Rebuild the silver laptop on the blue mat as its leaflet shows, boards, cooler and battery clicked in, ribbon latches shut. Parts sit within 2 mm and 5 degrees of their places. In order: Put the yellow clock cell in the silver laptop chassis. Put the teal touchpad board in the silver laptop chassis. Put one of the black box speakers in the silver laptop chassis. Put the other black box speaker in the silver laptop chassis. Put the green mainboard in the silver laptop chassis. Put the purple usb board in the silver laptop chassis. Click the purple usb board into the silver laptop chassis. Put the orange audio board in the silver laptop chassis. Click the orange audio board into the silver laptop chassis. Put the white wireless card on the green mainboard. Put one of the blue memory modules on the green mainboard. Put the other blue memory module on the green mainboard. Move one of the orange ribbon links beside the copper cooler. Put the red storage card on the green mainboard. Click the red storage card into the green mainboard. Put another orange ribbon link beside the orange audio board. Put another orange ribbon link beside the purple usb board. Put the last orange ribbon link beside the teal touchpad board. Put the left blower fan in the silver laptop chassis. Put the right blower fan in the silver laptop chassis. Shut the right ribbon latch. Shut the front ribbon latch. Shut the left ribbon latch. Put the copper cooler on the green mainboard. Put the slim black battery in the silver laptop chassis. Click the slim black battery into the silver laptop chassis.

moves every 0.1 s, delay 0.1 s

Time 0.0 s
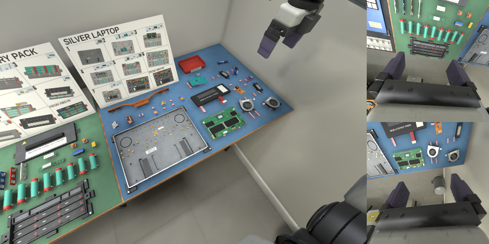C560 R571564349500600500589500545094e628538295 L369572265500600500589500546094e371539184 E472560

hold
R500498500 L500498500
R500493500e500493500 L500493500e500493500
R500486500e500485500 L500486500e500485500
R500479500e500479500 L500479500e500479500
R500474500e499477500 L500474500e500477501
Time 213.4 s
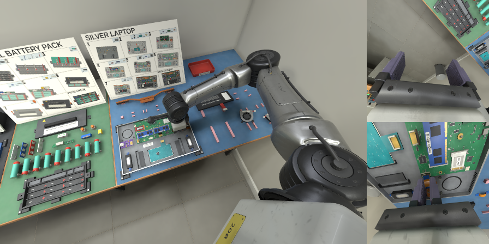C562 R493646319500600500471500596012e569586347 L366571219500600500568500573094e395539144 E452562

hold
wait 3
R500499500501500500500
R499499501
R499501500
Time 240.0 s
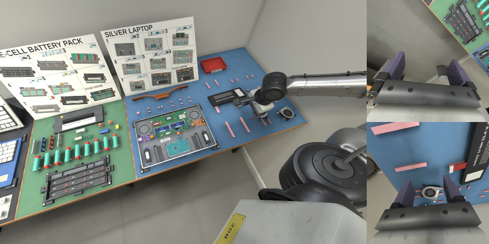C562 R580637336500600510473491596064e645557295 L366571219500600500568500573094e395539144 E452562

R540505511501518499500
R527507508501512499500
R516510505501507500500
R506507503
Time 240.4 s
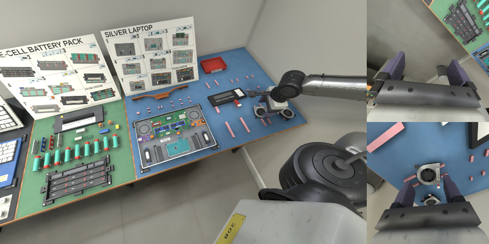C562 R598639340503599511499489599064e649555286 L366571219500600500568500573094e395539144 E452562

hold
hold
R500500500
hold
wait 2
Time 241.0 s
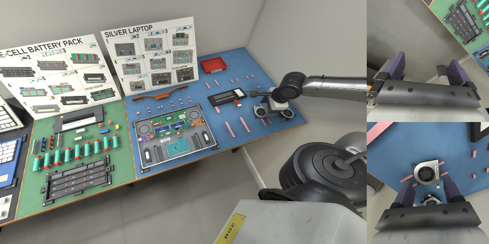C562 R599641341503599511501489599064e649556286 L366571219500600500568500573094e395539144 E452562

R500506500499500499503
R500512499
R500514500
R500513500
R500511501e500506503
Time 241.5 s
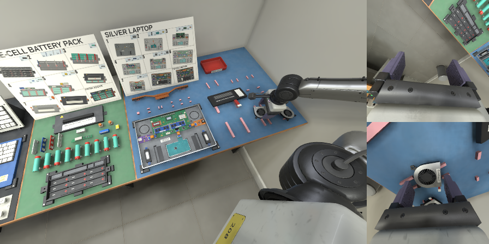C562 R599645341504599510501490599067e648556288 L366571219500600500568500573094e395539144 E452562

R501508501e499505503
R501505501e500503501
R500503500e499499503
Re499501502
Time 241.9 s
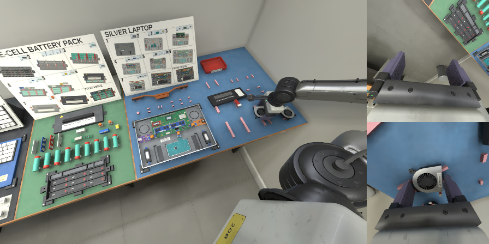C562 R600648341504599510501490599067e648557290 L366571219500600500568500573094e395539144 E452562

hold
hold
hold
R500500500500500500488
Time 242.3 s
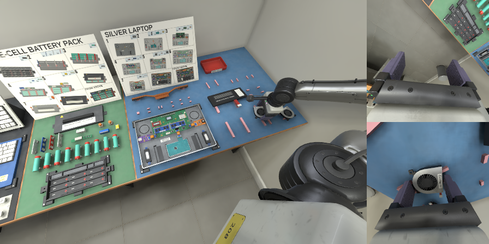C562 R599649341504599510501490599067e648558290 L366571219500600500568500573094e395539144 E452562

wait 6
R500500500500500500495
hold
hold
R500489500
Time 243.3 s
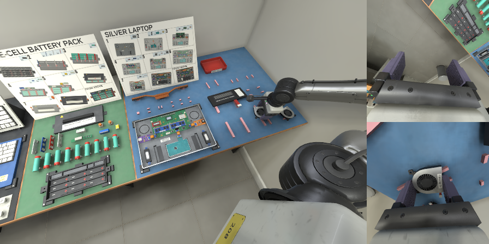C562 R599649341504599510501490599060e648558290 L366571219500600500568500573094e395539144 E452562

R497477499
R484471499499498501500
R467473499498496502500e496503509
R448481499497494502500e490509527
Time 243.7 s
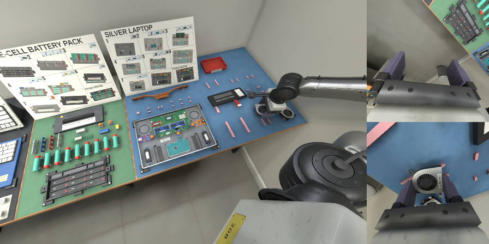C562 R597641341504599510500490599060e648556288 L366571219500600500568500573094e395539144 E452562

R436489498497493503500e482514541
R430494498496493503500e474517551
R431497499496493503500
R432498498496493503500
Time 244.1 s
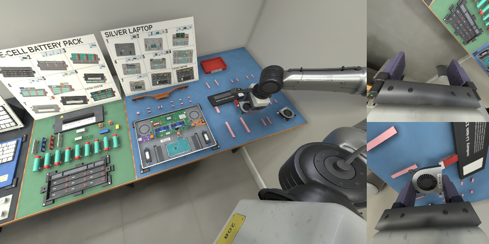C562 R573635341500600506491494599060e641561303 L366571219500600500568500573094e395539144 E452562

R431500498496492503500
R431502498496492503500
R432504498496493503500
R436505498497493503500
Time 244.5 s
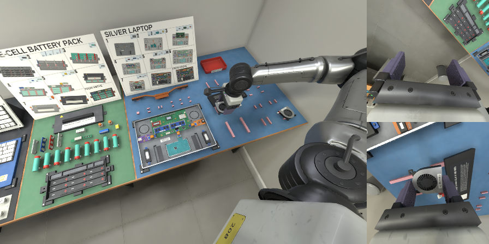C562 R545635340496600500481499598060e624568325 L366571219500600500568500573094e395539144 E452562

R442507498497494503500
R453510498497495502500e457509524
R465512499498496502500
R481514500
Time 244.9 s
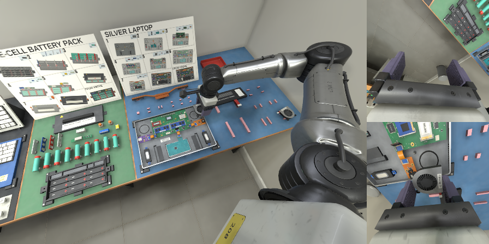C562 R521638340493600494472503596060e604574339 L366571219500600500568500573094e395539144 E452562

R493515500
R500510499500500500500
hold
hold
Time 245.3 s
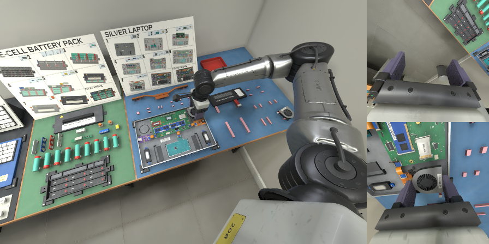C562 R516644340492599494470504595060e598576341 L366571219500600500568500573094e395539144 E452562

R500499501
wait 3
R500501500
R500502500
R500505500
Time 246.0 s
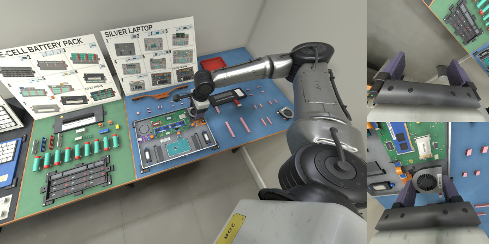C562 R516644340492599494470504595060e598576341 L366571219500600500568500573094e395539144 E452562

R500507501
R500507500
R500505500
R500505500
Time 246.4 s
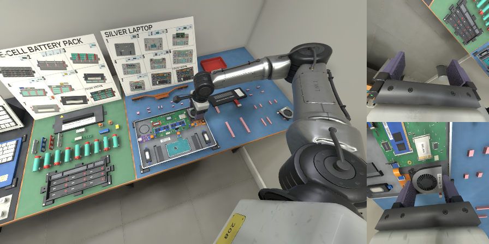C562 R516646340492599494470504595060e598576341 L366571219500600500568500573094e395539144 E452562

R500505500
hold
hold
hold
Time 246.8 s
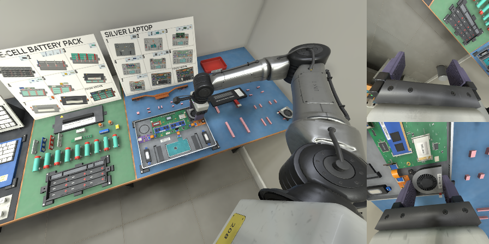C562 R516647340492600494470503595060e597577342 L366571219500600500568500573094e395539144 E452562

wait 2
R500499500
R500497500
R500496500
R500496499
hold
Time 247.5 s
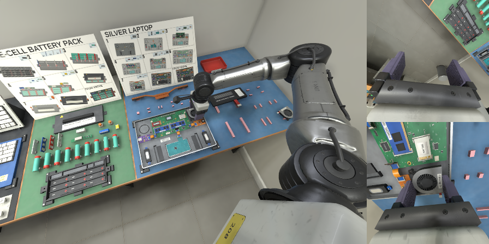C562 R516646340492599494470504595060e598577342 L366571219500600500568500573094e395539144 E452562

hold
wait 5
R500501501500501501500
R500502501
R501504501
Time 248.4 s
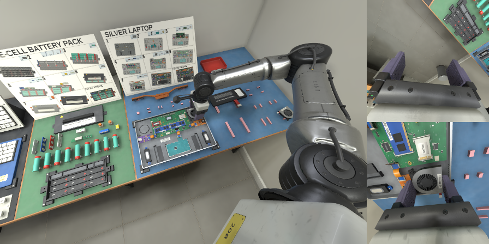C562 R516646340491599494471503596060e598577341 L366571219500600500568500573094e395539144 E452562

R500505500
R500504500
hold
hold
hold
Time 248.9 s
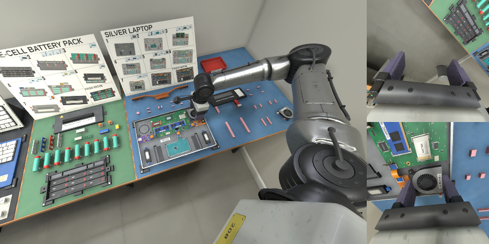C562 R516647340491599494471503596060e598577341 L366571219500600500568500573094e395539144 E452562

hold
R499501500499500500510
R499501500499500500505
hold
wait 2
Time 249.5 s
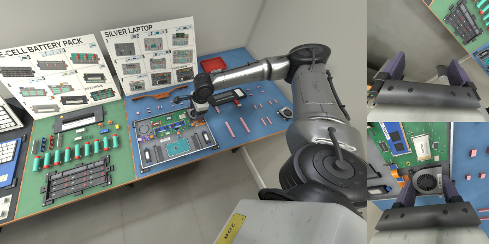C562 R516647340491599493471504596063e598577341 L366571219500600500568500573094e395539144 E452562

hold
hold
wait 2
R501500500502501498500
R501500500504502497490
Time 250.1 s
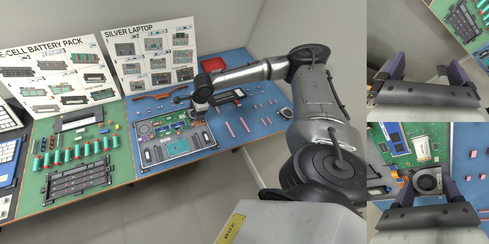C562 R516648340491599493471504596065e598577341 L366571219500600500568500573094e395539144 E452562

hold
R500500500501501499500
hold
hold
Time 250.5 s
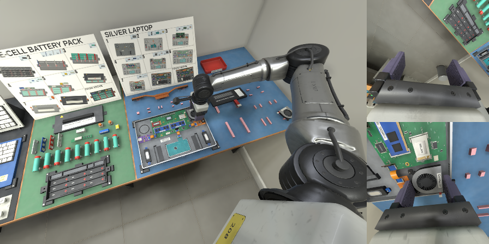C562 R516648340494600497473502596062e597577342 L366571219500600500568500573094e395539144 E452562

hold
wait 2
R500490500
R498480500
R486474496
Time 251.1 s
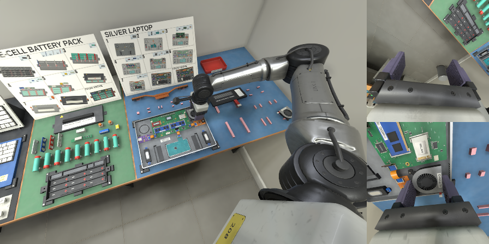C562 R516646340494600497473502596060e597577342 L366571219500600500568500573094e395539144 E452562

R471475491
R454482485499499501500e458499514
R443490482
R439495480499499502500
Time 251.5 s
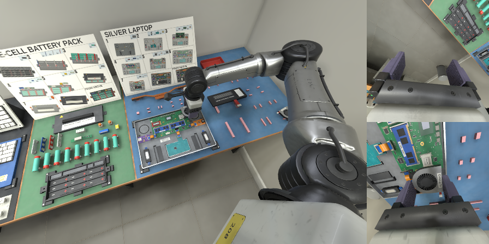C562 R505637337494600496473502596060e588576345 L366571219500600500568500573094e395539144 E452562

R439498479
R440500480500500502500
R440503480500500502500
R444504482
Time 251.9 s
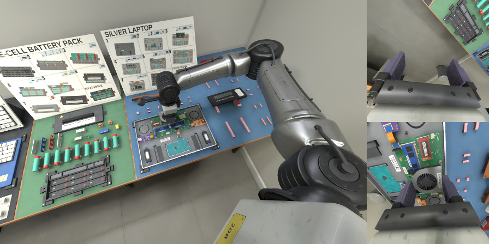C562 R480636329492600496472502596060e563579349 L366571219500600500568500573094e395539144 E452562

R451506484499499502500e451505493
R462509487
R473513491
R486516495
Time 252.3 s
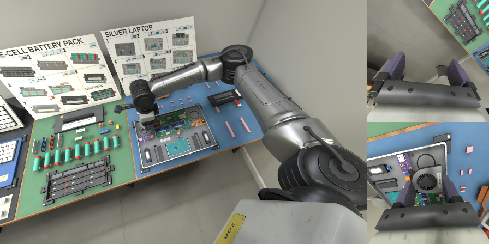C562 R459638322490599495471502596060e542582347 L366571219500600500568500573094e395539144 E452562

R495514499
R500509501
hold
R500500500
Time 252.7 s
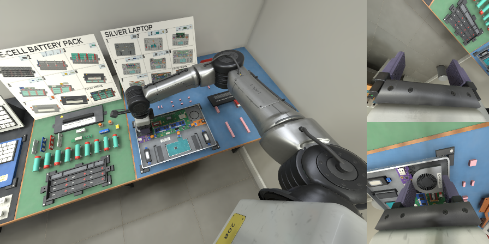C562 R456644321490599495471502596060e538585345 L366571219500600500568500573094e395539144 E452562

hold
hold
hold
hold
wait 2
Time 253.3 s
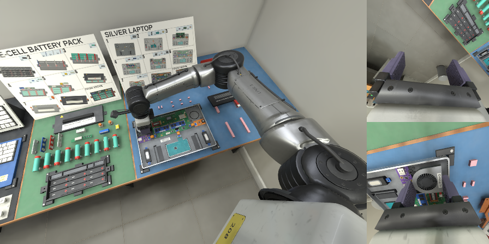C562 R456644321490599495471502596060e538585345 L366571219500600500568500573094e395539144 E452562

hold
R500501500
R500502500500500501500
R500504500
R501506500
R500506500
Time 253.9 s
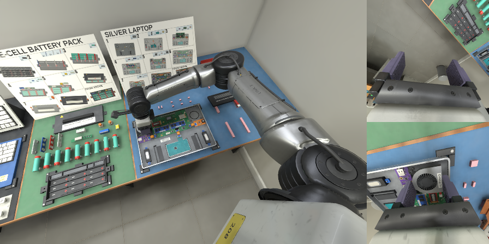C562 R456645321489599495471502596060e539585345 L366571219500600500568500573094e395539144 E452562

R500505500
R500504500
R500504500
R500503500
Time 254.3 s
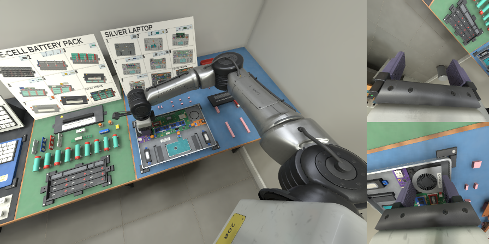C562 R456647321489599495471502596060e539586345 L366571219500600500568500573094e395539144 E452562

hold
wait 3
R500500500500500500510
R500500500500500500504
hold
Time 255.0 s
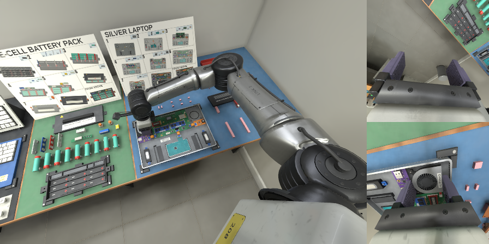C562 R456648321489599495471502596060e538587345 L366571219500600500568500573094e395539144 E452562

hold
hold
hold
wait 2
R501488501
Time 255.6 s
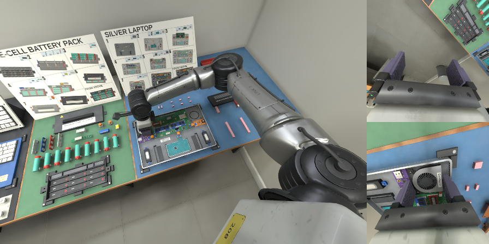C562 R456648321489599495471502596064e538587345 L366571219500600500568500573094e395539144 E452562

R504477501500502500500
R520474504501510500500
R539479506501519499507
R557486507500527498500e553488510
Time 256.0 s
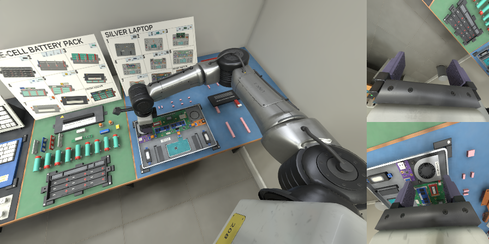C562 R461639322488599497480501598064e542584346 L366571219500600500568500573094e396539144 E452562

R566492508499531498500e563489507
R569496509499533499500
R569497509500533499500
R569498508500533498500
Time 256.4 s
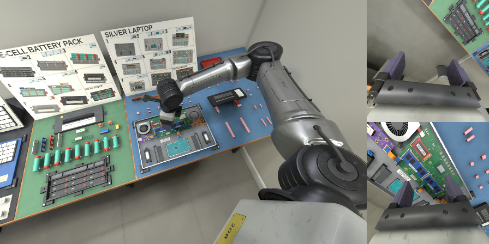C562 R487636325489599501523502597071e566580349 L366571219500600500568500573094e395539144 E452562

R570498508499534498500
R570498508499534498500
R570498508499534498500
R570499508499533498500
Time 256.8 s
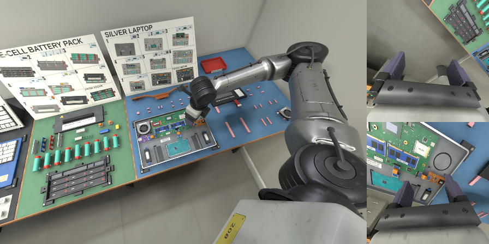C562 R516635328493600505566501576071e595576343 L366571219500600500568500573094e395539144 E452562

R570499508498533499500
R569500508498533499500
R569500508499533499500e557479451
R569501508499534499500e552479446
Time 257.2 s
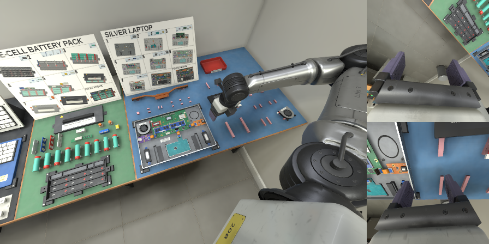C562 R545635331496600505593501537071e622568327 L366571219500600500568500573094e395539144 E452562

R569501508499533499500e547479443
R569502508498533499500e538481444
R569502508498533500500e533482443
R569502508499533500500e526483446
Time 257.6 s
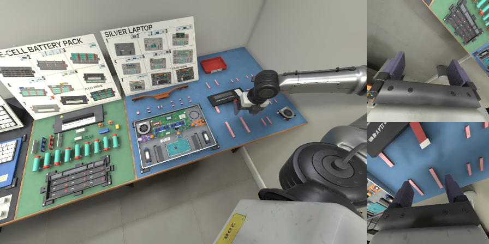C562 R573635334499600504599501490071e641560304 L366571219500600500568500573094e395539144 E452562

R569503507499533499500e519485452
R569504507499533500500e514490456
R568504508499533500500e511494462
R564503507499531500500e508497469
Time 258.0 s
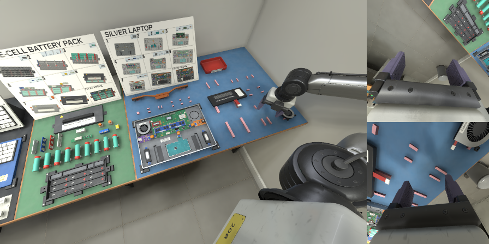C562 R602636336500600502584501445071e650553283 L366571219500600500568500573094e395539144 E452562

R558503507499529500500e506499476
R549504506499524500500
R540504505499519500500
R527506503500513500500
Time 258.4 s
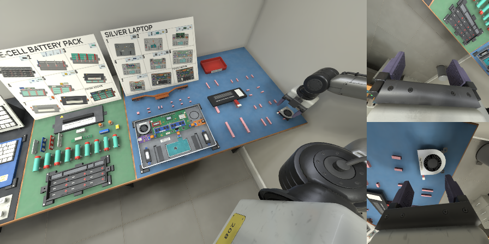C562 R624638338501600500557500418071e652553272 L366572219500600500568500573094e395539144 E452562

R516509502500508500500
R507507501
hold
hold
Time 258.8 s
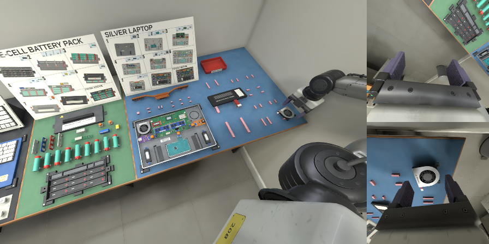C562 R631641339500600500548500412071e652554271 L366572219500600500568500573094e395539144 E452562

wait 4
R499506500
R499512500
R499515500
R500514500
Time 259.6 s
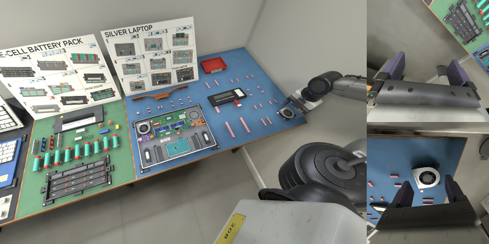C562 R630643339500600500549500413071e652555272 L366572219500600500568500573094e395539144 E452562

R500511500
R500508500e500506502
R500505500
R500503500
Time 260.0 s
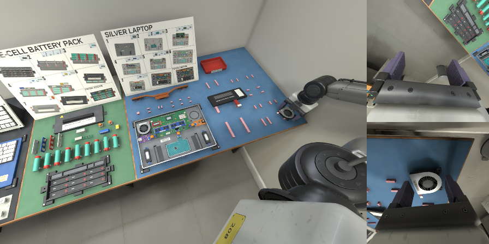C562 R630648339500600500548500413071e652557274 L366571219500600500568500573094e395539144 E452562

hold
hold
R500500500500500500484
hold
hold
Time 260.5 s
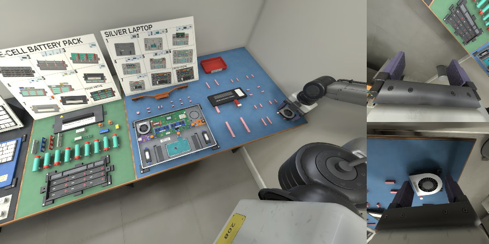C562 R630648339500600500548500413071e652557274 L366571219500600500568500573094e395539144 E452562

hold
hold
hold
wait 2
R500495500
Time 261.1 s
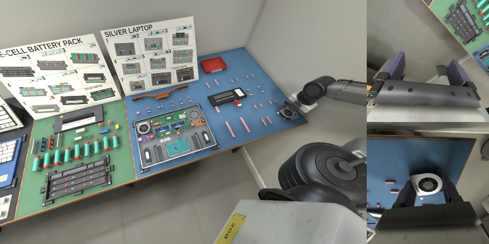C562 R630648339500600500548500413060e652557274 L366571219500600500568500573094e395539144 E452562

R500491500
R500493500
R500497500
hold
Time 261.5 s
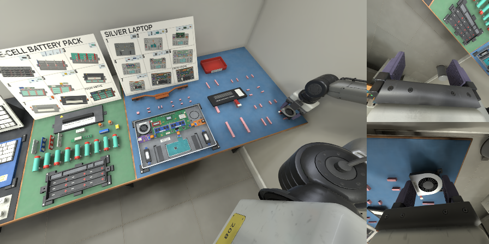C562 R630646339500600500548500413060e652556273 L366571219500600500568500573094e395539144 E452562

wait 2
R500496500e500497499 L500496500e500495500
R500488500e500489499 L500488500e500487500
R500479500e500481499 L500479501e500480500
R500474501e500476498 L500473501e500477501
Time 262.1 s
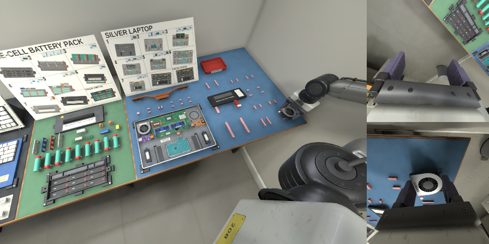C562 R630645339500600500548500413060e652556273 L366571219500600500568500573094e395539144 E452562

R500475501e500477499 L500475500e500478501
R500478500e500479499 L500478500e500479500
R500479499e500479499 L500480500e500479500
R500479500e500479500 L500480500e500479500
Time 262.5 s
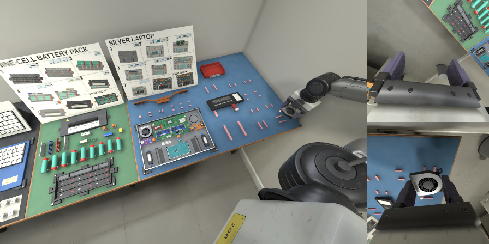C562 R630644339500600500549500413060e652556273 L366570219500600500568500573094e395538144 E452562

R500480501e500479500 L500480500e500479500
R500485500e500482502 L500485500e499481499
R500493500e500489502 L500493500e499489499
hold
